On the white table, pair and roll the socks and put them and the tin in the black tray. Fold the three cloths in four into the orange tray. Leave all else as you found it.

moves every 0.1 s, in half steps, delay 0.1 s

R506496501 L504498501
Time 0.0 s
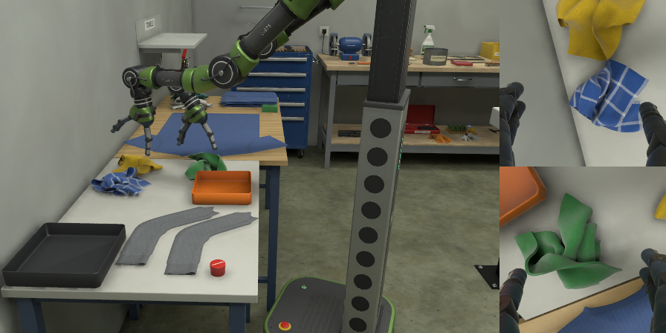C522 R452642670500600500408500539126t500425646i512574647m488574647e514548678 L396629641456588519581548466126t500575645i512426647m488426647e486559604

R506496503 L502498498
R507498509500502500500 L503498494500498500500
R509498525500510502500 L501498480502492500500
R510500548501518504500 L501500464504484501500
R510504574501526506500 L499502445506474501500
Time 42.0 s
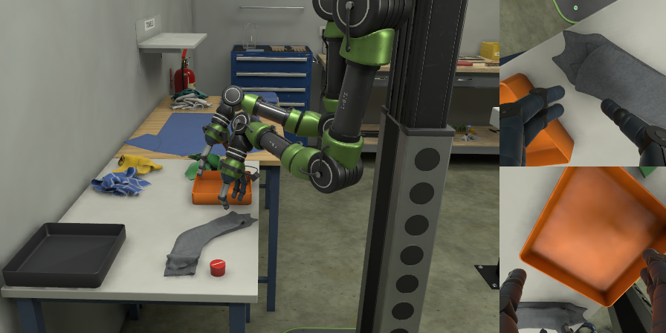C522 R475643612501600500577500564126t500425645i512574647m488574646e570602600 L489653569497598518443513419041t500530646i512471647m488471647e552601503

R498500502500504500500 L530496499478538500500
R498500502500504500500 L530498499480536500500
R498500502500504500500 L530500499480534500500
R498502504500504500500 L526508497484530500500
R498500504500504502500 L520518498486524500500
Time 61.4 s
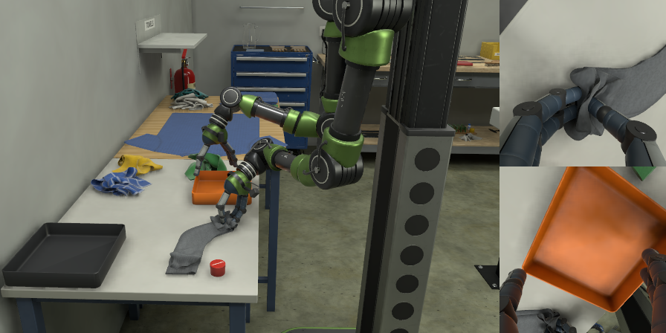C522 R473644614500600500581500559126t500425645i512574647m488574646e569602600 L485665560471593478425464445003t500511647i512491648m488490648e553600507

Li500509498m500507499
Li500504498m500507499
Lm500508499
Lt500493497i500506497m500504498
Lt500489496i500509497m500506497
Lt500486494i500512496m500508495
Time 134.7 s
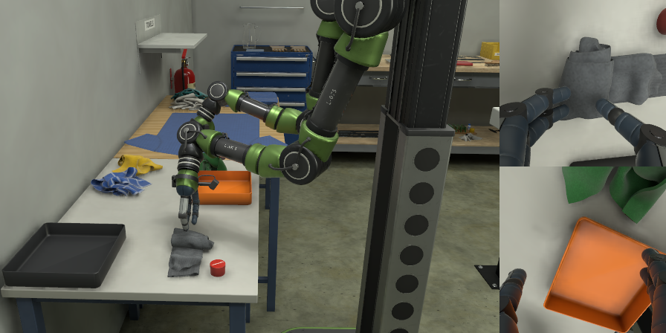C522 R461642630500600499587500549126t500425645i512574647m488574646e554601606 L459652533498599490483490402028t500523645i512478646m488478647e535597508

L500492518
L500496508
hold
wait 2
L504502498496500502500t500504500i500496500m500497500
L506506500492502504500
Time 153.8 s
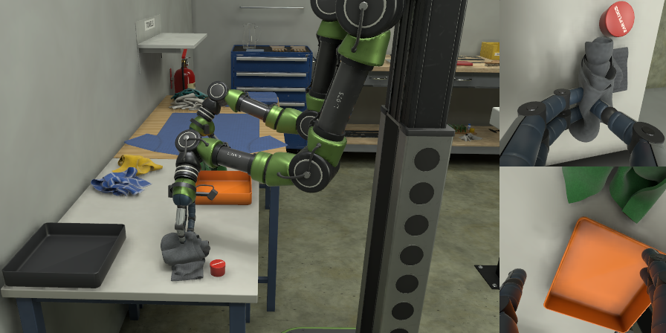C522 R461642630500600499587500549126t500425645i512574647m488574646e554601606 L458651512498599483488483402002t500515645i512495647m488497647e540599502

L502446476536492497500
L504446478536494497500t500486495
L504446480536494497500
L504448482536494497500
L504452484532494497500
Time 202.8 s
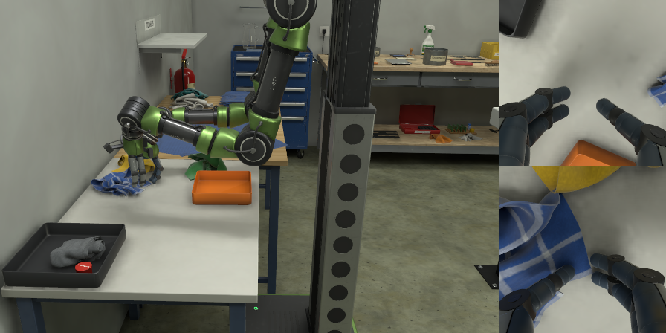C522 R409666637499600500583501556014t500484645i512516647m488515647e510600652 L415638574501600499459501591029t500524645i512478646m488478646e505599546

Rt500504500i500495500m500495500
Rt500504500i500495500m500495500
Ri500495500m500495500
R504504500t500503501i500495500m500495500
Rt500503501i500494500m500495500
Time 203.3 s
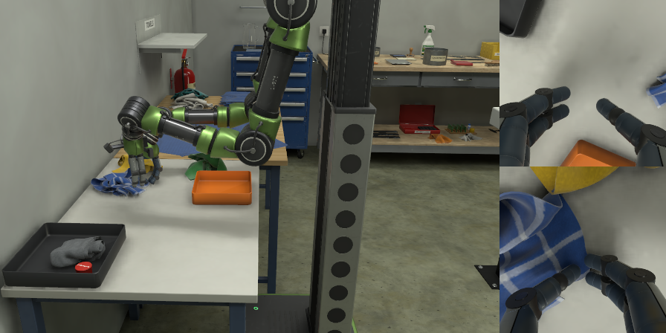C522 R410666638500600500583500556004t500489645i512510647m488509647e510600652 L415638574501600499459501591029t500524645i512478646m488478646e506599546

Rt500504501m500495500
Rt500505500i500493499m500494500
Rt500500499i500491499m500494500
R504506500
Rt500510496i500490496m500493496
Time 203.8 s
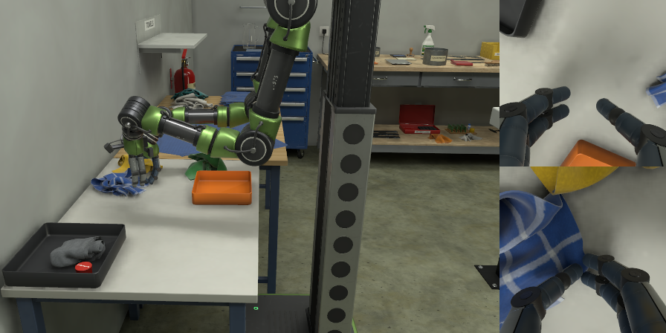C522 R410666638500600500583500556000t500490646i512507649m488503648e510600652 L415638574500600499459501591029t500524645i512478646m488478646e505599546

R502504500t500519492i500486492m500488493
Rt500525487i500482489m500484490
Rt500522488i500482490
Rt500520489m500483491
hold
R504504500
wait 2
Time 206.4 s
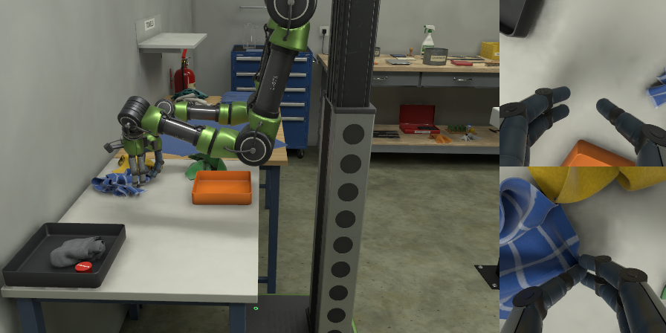C522 R413660642500600500576501565000t500495644i512504647m488503647e513601653 L415638574501600499459501591029t500524645i512478646m488478646e506599546

R523484542500472498500
R523486540500474500500
R523486538500476500500
R519488528500480500500
R512492520500486498500
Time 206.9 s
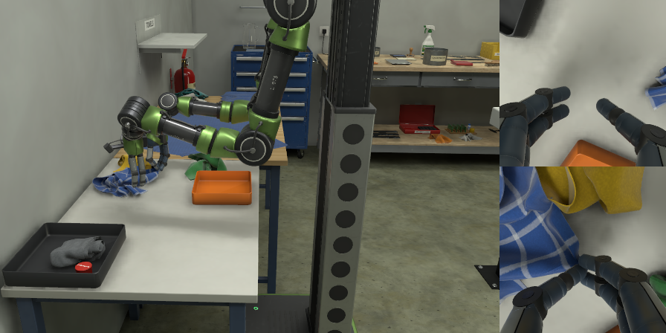C522 R417657651500600500562500578000t500496644i512504647m488503647e514601655 L415638574501600499459501591029t500524645i512478646m488478646e506599546

Rt500518490
R504498504
hold
hold
R502498500
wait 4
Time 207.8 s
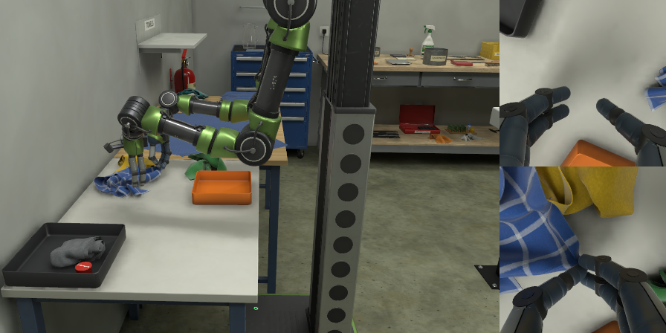C522 R418657653501600500559500581000t500496644i512504647m488503647e514601655 L415638574501600499459501591029t500524645i512478646m488478646e506599546

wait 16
L502500504
L500502512500498500500
L501508530500494500500
L499514548500492500500
L497520562500490500500
L495522570500488502500
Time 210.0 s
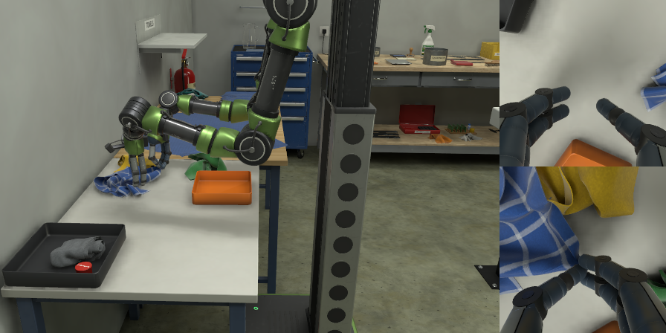C522 R418657653501600500559500581000t500496644i512504647m488503647e514601655 L414640580501600499456501590029t500524645i512478646m488478646e505599548

L495522576500486502500
L497522578502486502500
L497522578502486502500
L497524576502486500500
L495524576500488502500
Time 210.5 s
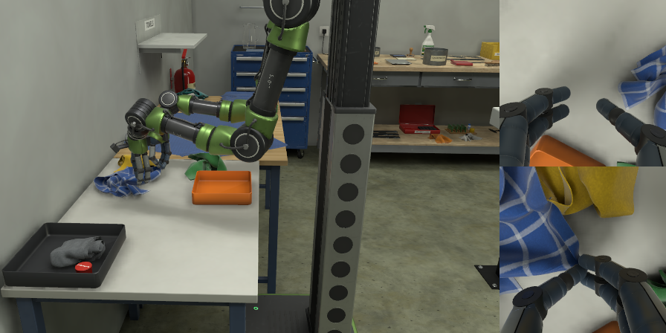C522 R418657653501600500559500581000t500496644i512504647m488503647e514601655 L413645594501600499448501586029t500524645i512478646m488477646e503599551

L495526574500488502500
L495532572500488502500
L493536568502488500500
L493540562502488500500
L493544552502490502500
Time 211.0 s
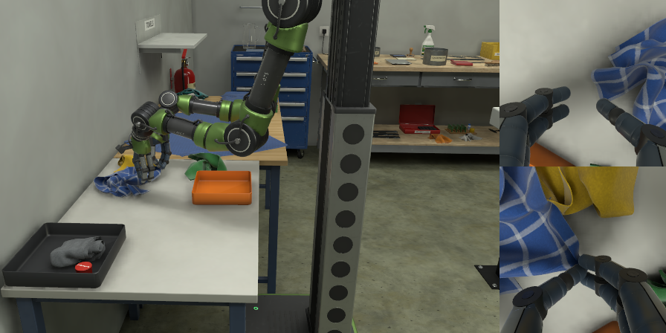C522 R418657653501600500559500581000t500496644i512504647m488503647e514601655 L411652611501600499440501580029t500524645i512478646m488477646e498596558

L495544536
L498542520
L500538508
L502534502
L502524500
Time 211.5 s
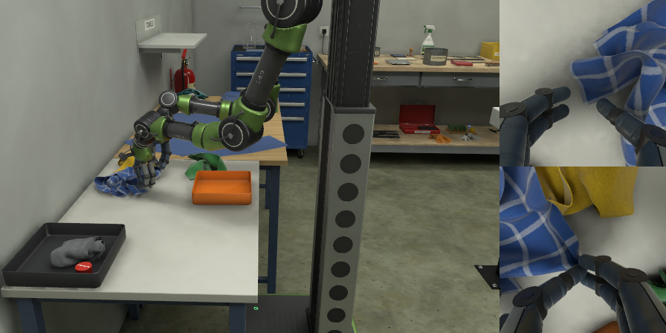C522 R418657653501600500559500581000t500496644i512504647m488503647e514601655 L410661618500600500437500578029t500524645i512478646m488477646e496595561

L502514498500498500500
L502506498
hold
hold
hold
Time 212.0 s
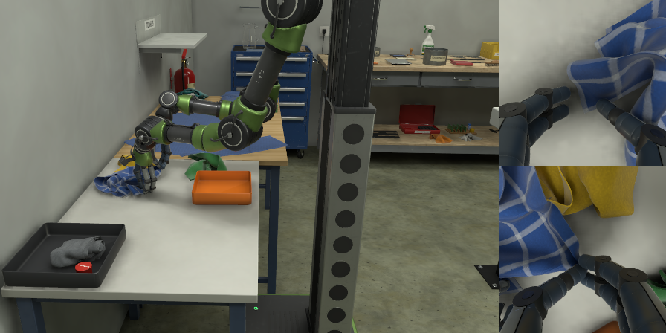C522 R418657653501600500559500581000t500496644i512504647m488503647e514601655 L410664618500600500437500577029t500524645i512478646m488477646e495595561

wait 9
L502502500
L502508500
L502510500
L502512498
L500508498
L502508498
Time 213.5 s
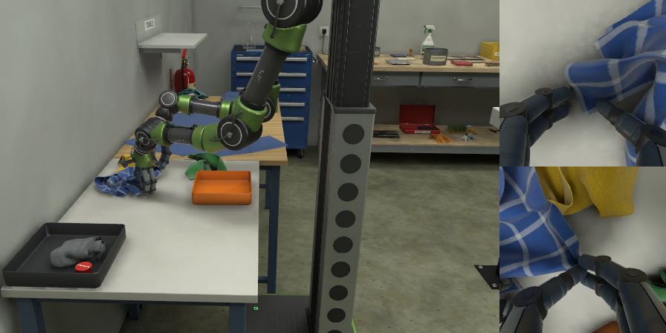C522 R418657653501600500559500581000t500496644i512504647m488503647e514601655 L410666618500600500437500577029t500524645i512478646m488477646e495594561

hold
L502504496
hold
Lt500502501
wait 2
Lt500502501
hold
Lt500497501i500504500m500504500
Lt500496500
Lt500496500i500505500m500505500
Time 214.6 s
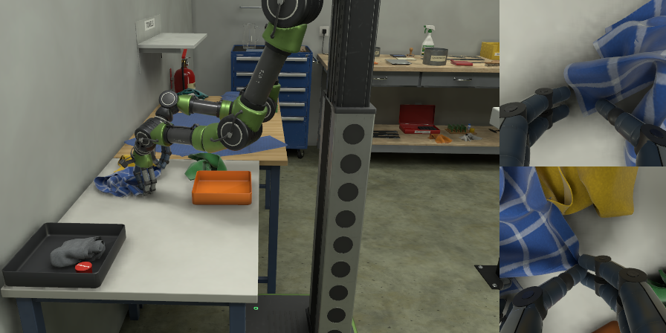C522 R418657653501600500559500581000t500496644i512504647m488503647e514601655 L410666618500600500437499577028t500523645i512478646m488478646e495594561

Lt500495500i500505500m500505500
L504504498i500505500m500504500
Lt500496500i500505500m500505500
Lt500496500i500505500m500505500
Lt500496500i500505500m500505500
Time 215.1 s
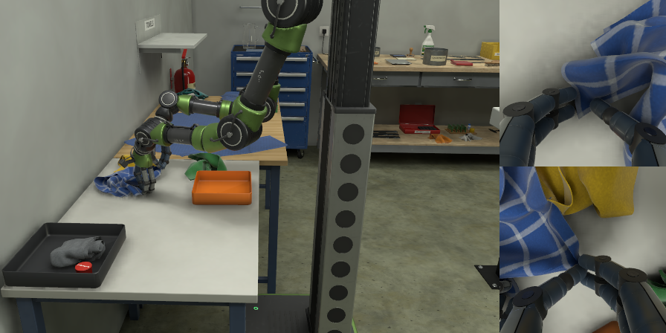C522 R418657653501600500559500581000t500496644i512504646m488503647e514601655 L410666618500600500437499577014t500517645i512485646m488485646e495594561

Li500505500m500505500
Lt500497501i500505500m500505500
Lt500497501i500505500m500505500
L504504496t500497501i500505500m500505500
Lt500496500i500505500m500505500
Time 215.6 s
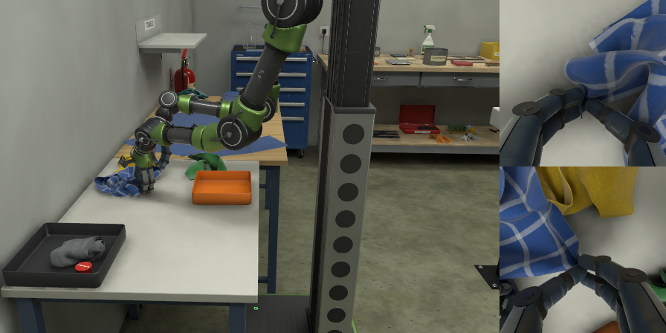C522 R418657653501600500559500581000t500496644i512504646m488503647e514601655 L410666618500600500437500577002t500511645i512492647m488492647e495594562

Lt500496500i500505500m500505500
Lt500496500i500506500m500505500
Lt500497499i500504498m500503498
Lt500488495i500510495m500510495
Lt500480490i500516492m500516492
L504504496t500478488i500518491m500518491
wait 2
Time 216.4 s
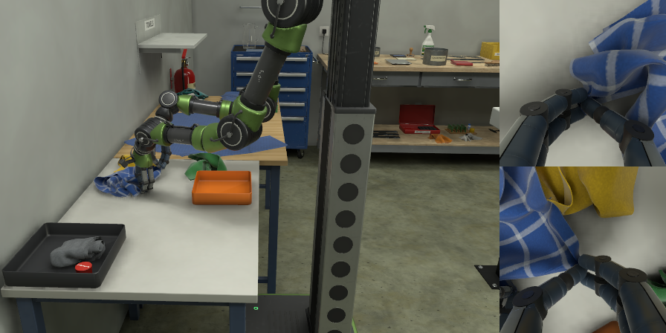C522 R418657653501600500559500581000t500496644i512504646m488503647e514601655 L410666618500600500437500577000t500506645i512497647m488498646e495594561

Li500517491
L502504498
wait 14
R500496498 L504500498
R500490496 L504494498
R496478492500496502500 L504478496500502500500
R492464488500494502500 L502458492500504500500
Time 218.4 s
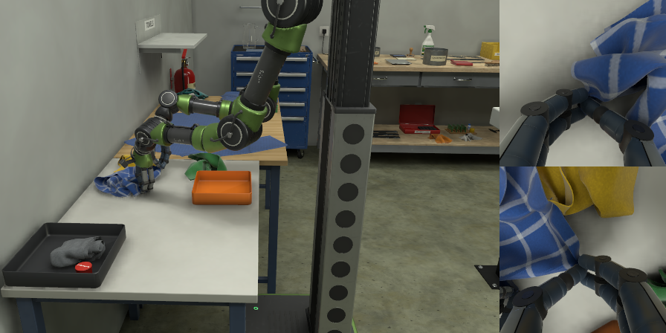C522 R418656653501600500559500581000t500496644i512504646m488503647e514601655 L410666618500600500437500577000t500506645i512497647m488498646e495594561

R488452480500488502500 L500440484500508500500
R484444474500484500500 L499432472500512500500
R479440468500478500500 L499428462500518500500
R477438466500476500500 L499428454500522500500
R479438464500476502500 L497428450500524500500
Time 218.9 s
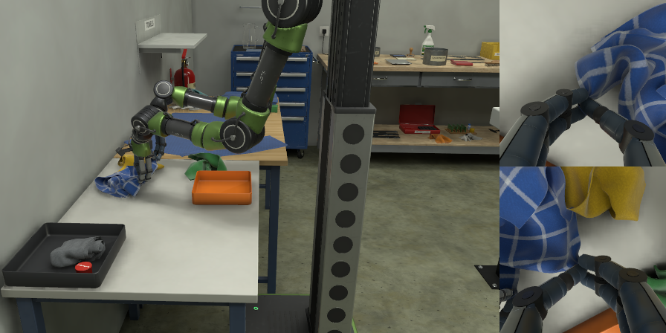C522 R414646648500600500550500587000t500496644i512504646m488503647e510600655 L410653613500600500443500582000t500506645i512497647m488498646e497595559

R481436464502478504500 L499430448500524500500
R489438462502480506500 L499430448500524500500
R493438460502484508500 L501430446500524502500
R499438458500486512500 L503430446498522506500
R501438458500488514500 L503430446498520510500
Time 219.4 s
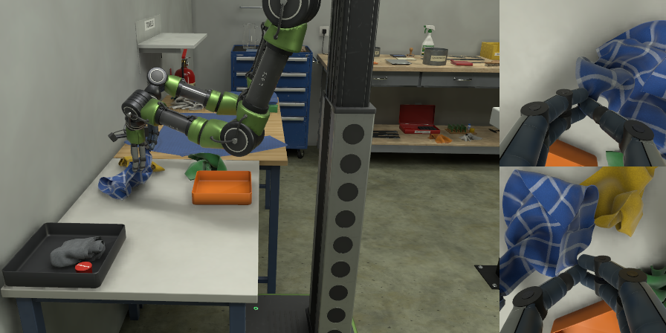C522 R411633640496600501536501593000t500496644i512504646m488503647e504599654 L409638602498600500459499591000t500506644i512497647m488498646e497596555

R503438456500488514500 L505432446498518514500
R503440458502488514500 L505432446498518514500
R503440458502488514500 L507432444498518516500
R503440458502488514500 L505432446496518516500
R505438456500488514500 L505432446498516516500
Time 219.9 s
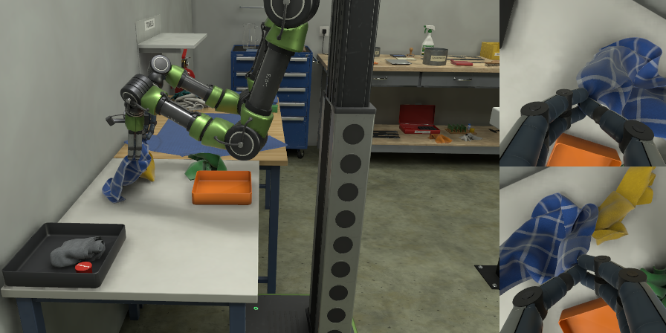C522 R411620631485599501527503596000t500496644i512503646m488503647e504599652 L410624591488599500472496596000t500506644i512497647m488498646e500597551

R505438458500490516500 L505432446498516516500
R507438458500492518500 L509432446498512516500
R509438460500494518500 L511430448498510518500
R513438462500494518500 L513430450498508520500
R513438464502496518500 L513430452498506520500
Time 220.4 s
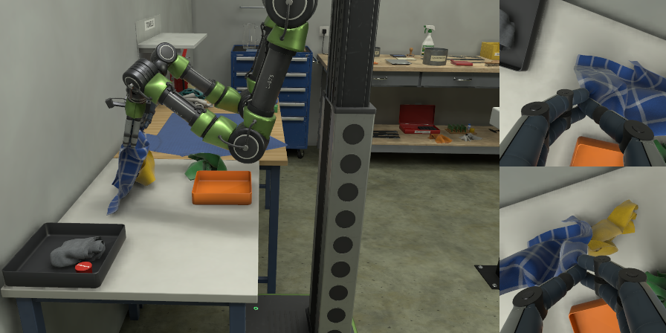C522 R412607622473596500521505598000t500496644i512503646m488503647e504599650 L411609579475597501482494598000t500506644i512498646m488498646e502598548

R513444466502496518500 L511438456498504518500
R511452470500498514500 L509446464498502516500
R508466480500498510500 L508462474498502512500
R504480488500498506500 L506476484
hold
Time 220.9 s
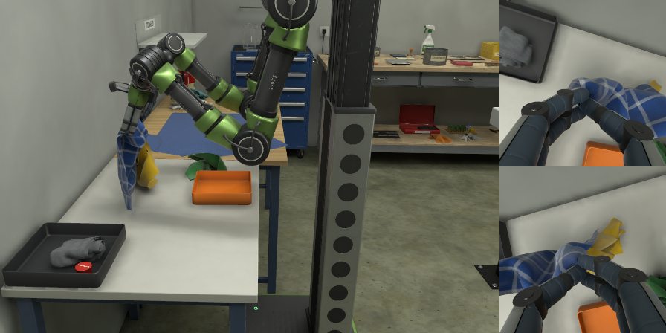C522 R413597616463593501518507598000t500496644i512503646m488503647e504599648 L412598571464593501486493599000t500506644i512498646m488498646e503599546

R502496500
hold
hold
hold
hold
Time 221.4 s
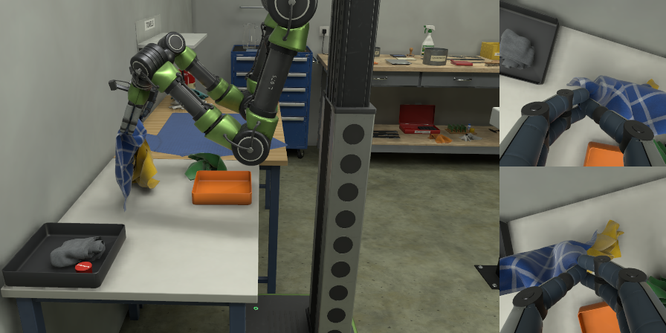C522 R413596616462593500517507598000t500496644i512503646m488503647e504599648 L412597571463593501486494599000t500506644i512498646m488498646e503599545

hold
hold
hold
hold
L502498500500500502500
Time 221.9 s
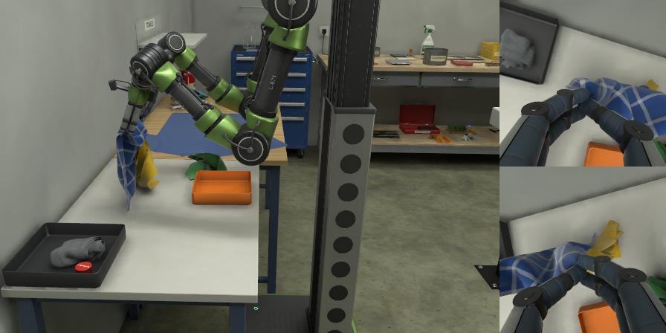C522 R413596616462593500517507598000t500496644i512503646m488503647e504599648 L412597571463593501486494599000t500506644i512498646m488498646e503599545

hold
hold
hold
hold
hold
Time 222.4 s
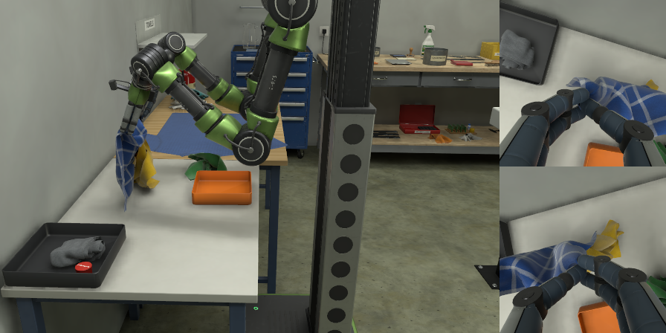C522 R413596616462593500517507598000t500496644i512503646m488503647e504599648 L412597571463593501486494599000t500506644i512498646m488498646e504599545

hold
hold
hold
hold
hold
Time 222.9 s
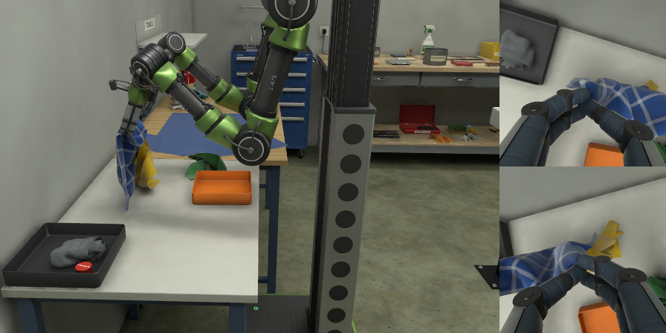C522 R413596616462593500517507598000t500496644i512503646m488503647e504599648 L412597571463593501486494599000t500506644i512498646m488498646e504599545

hold
hold
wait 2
R504488502 L504490496
R504486504 L504488492
R502520506 L502520488
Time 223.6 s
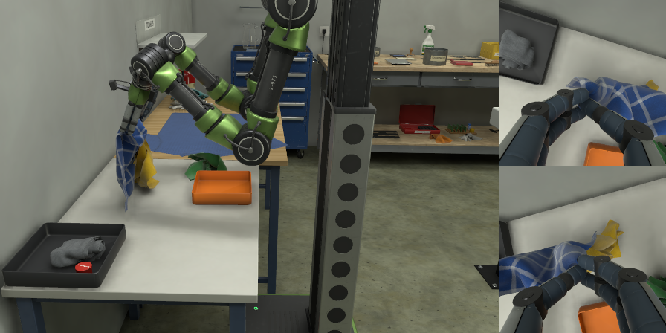C522 R413596616462593500517506598000t500496644i512503646m488503647e504598648 L412597570463593501486494599000t500506644i512498646m488498646e504599545

R502564506 L502562488
R502590506 L502590486
R504572506 L504572488
R502464504 L502462490
R502356502 L502356496
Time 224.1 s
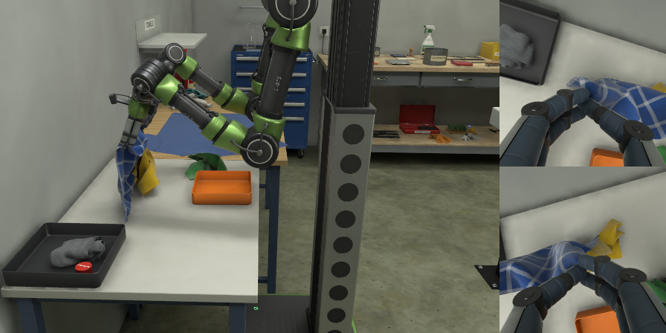C522 R413606617463593501517506598000t500496644i512503646m488503647e510600649 L412607568463593501486494599000t500506644i512498646m488498646e510600544

R502344502 L500344498
R502420502 L502420500
R502554500 L502554500
R504630500 L504630502
R508552500 L508552500
